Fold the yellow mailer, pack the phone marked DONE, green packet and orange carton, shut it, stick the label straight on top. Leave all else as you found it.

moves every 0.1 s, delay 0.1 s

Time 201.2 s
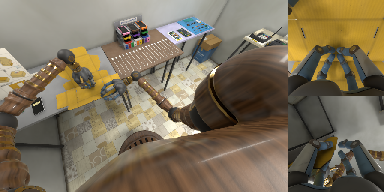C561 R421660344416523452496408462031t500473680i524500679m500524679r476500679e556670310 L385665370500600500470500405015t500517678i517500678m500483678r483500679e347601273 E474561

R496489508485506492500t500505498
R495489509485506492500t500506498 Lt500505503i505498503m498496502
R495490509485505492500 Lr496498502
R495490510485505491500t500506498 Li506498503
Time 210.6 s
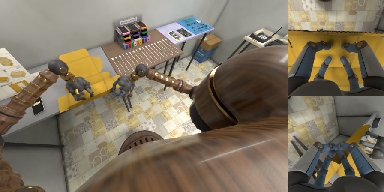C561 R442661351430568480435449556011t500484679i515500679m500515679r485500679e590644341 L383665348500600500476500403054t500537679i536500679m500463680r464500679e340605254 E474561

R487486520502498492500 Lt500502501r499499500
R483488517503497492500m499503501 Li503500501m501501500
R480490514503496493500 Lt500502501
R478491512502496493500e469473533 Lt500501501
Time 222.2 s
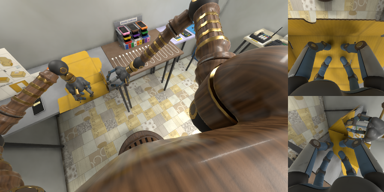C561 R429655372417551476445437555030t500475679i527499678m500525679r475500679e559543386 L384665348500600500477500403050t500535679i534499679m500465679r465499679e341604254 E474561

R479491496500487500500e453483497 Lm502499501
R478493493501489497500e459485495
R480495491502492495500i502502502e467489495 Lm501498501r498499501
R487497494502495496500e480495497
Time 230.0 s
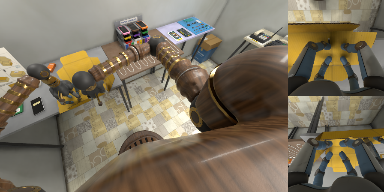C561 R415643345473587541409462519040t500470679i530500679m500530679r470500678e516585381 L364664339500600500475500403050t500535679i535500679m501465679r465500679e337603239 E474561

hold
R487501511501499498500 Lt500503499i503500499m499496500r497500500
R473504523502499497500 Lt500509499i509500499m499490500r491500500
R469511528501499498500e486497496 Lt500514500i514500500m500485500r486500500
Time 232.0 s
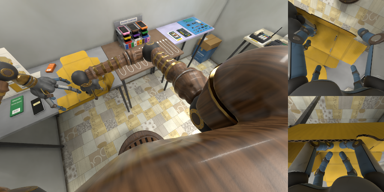C561 R396663365476588541407467518034t500476676i526503677m500530679r470500678e508591378 L362644335520597517520513403185t500602679i602500679m500397679r397500679e336606225 E474561

Rt500485507i508495504 L500490496504485491500t500501500
Rt500484507i509494504 L499489496504485492500e506512483
Rt500483507i510494504 L500489496504485492500e506512483
Rt500483508i510494505 L500489496504485491500e508514484
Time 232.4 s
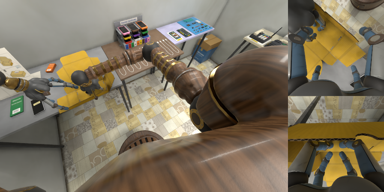C561 R396663365476588541407467518035t500475676i526501677m500530679r470500678e508591378 L362640333527592529544515411189t500604679i604500679m500396679r396500679e339613218 E474561

Rt500482508i511494505 L500490496504485491500e509516483
Rt500481508i512494505 L500490496504485492500
Rt500480508i513495505 L499490496504485492500
L500490497505485491500
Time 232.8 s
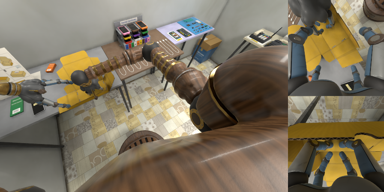C561 R396663365477588541407467518036t500474677i526500678m500530679r470500678e508591378 L362635332530586541566513426189t500604679i604500679m500396679r396500679e343619210 E474561

Rt500479508i514495505 L500490497505485491500
Rt500478508i515495505 L498491497504487491500
Rt500477508 L497493499503489490500
Ri516495505 L496496502503491489500
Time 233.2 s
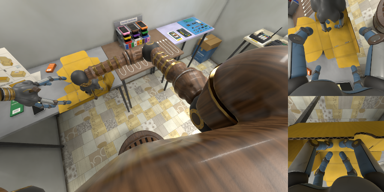C561 R396663365476588541407467518037t500474677i527500678m500530679r470500678e508591378 L361630331531578554582507443189t500604679i604500679m500396679r396500679e349627205 E474561

L494497504503493488500
Ri517496505 L491499506503496487500e507509501
Rt500477508 L489502508503499487500e505507504
Rt500477509i517496506 L487505511503502486500e503506510
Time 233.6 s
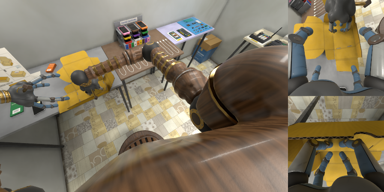C561 R396663365476588541407467518037t500473677i528499678m500530679r470500678e508591378 L358630333540569560586493450189t500604679i604500679m500396679r396500679e353632204 E474561

Ri518496506 L485507513503504484500
L484508515503505484500
Ri518497506 L484509515503506484500
L484510515503506484500
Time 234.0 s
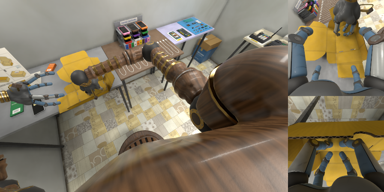C561 R396663365476588541407467518037t500473678i529499678m500530679r470500678e508591378 L351632339560554560579475444189t500604679i604500679m500396679r396500679e354634211 E474561

L484510515503505484500
Ri518498506 L484509515502505484500
Rt500476507i519498506 L484509516502506484500
L484509516503506484500
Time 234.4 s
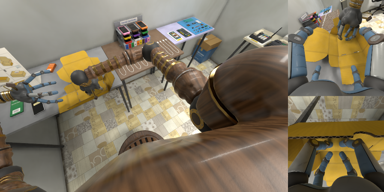C561 R396663365476588541407467518037t500473678i529499678m500530679r470500678e508591378 L344636345577533555564459435189t500604679i604500679m500396679r396500679e352633223 E474561

L486509514503505485500
L492505509501503492500
R502514500500500500500 L499501503500501498500
Ri520500507
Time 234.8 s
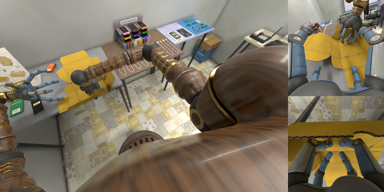C561 R396663364476588540407467518038t500472677i529498678m500530679r470500678e508591378 L339638350585517550551451429189t500604679i604500679m500396679r396500679e350628237 E474561

hold
Ri521500507 L500501502500499501500
Ri521501507 L498508513499498501500e497494510
Rt500478507 L500514524499498501500e498491519
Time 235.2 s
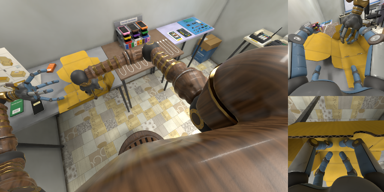C561 R396663365476588540407467518038t500472678i529498678m500530679r470500678e508591378 L339639351584517551552451430189t500604679i604500679m500396679r396500679e350628237 E474561

L515511526e504500516
Ri522502507 L531504524e510511507
L538499521e512515502
Rt500478508i522502508 L537497518502499501500e511514501
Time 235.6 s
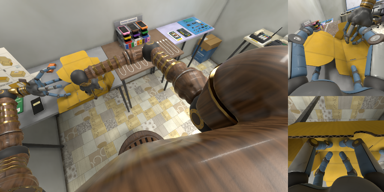C561 R396662365476588540407467518038t500472677i529499678m500530679r470500678e508591378 L347642362584518552553451431189t500604679i604500679m500396679r396500679e352628243 E474561

Ri523502508 L530495508506500503500
Ri523503508 L522493496510502506500
L517491486513503508500
Ri524503508 L514489481515503509500
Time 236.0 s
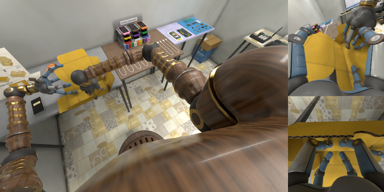C561 R396663365476588540407467518038t500472678i529499678m500530679r470500678e508591378 L359640364583519552555463425189t500604679i604500679m500396679r396500679e356635240 E474561

L513490480516504509500
Ri524504508 L513493481516504509500e508511486
L513495481515504509500
Ri525504508 L512497481515504509500
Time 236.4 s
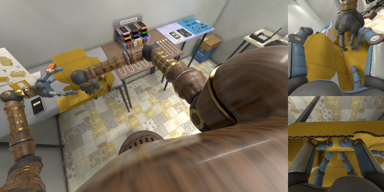C561 R396663365476588540407467518038t500472678i529499678m500530679r470500678e508591378 L365637355583518553555490417189t500604679i604500679m500396679r396500679e361642232 E474561

Ri525504508 L512500482516504509500
L512502482516504510500
Rt500478507 L512503482515505510500
Ri526504508 L512503483515505509500
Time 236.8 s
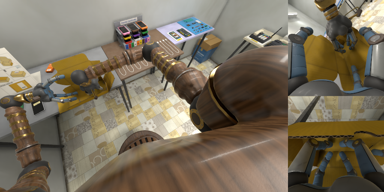C561 R396663365476588540407467518038t500472678i529500678m500530679r470500678e508591378 L370637347583518553550519416189t500604679i604500679m500396679r396500679e368649226 E474561

L510507485515504509500e512510491
L509512488515504510500m501501500
L506513491515504510500
L504511496514504509500
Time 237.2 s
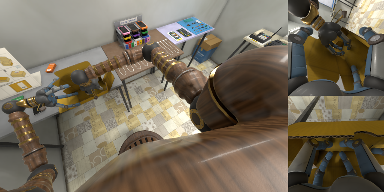C561 R396663365476588540407467518038t500472677i529500678m500530679r470500678e508591378 L374641341583518553540546421188t500604679i604500679m500396679r396500679e374654223 E474561

R499515502495500497500 L499507504508502505500
R496515504491499494500i527503508 L494503512
R495516505491499494500 L492502515498500499500
R496516504492499496500t500480507 L492501515497500499500m499500500
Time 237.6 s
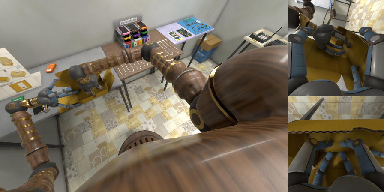C561 R394663366481593531405474519040t500470678i530501679m500530679r470500678e506591378 L372643343583518552535556425188t500604679i604500679m501397679r396500679e375655225 E474561

R498516504494500497500t500482506i526502507 L493501513497499498500t500499500m499499500
R499517503495500498500t500484506i525502507 L494501511497499498500
R500517502498500499500t500498502i503500501m500497499r503500499 L497503507498499499500
Rt500505499i492500497m500492497r507500497 L498505504499499499500
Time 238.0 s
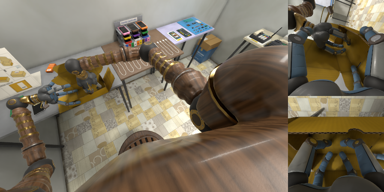C561 R393663366487597521404483521043t500468679i531501680m500530679r470500678e504591377 L369644348584518552537551422191t500607678i604500679m500396679r396500679e370651229 E474561

R501516500t500508497i487499494m500489495r510500495 L499507502499499499500t500496501
Rr508500496 L500510502t500495501e499500499
Rm500496498r504500498 L501511501500500500500t500494501r496504499
Ri499499500r501500500 L502511501r492505498
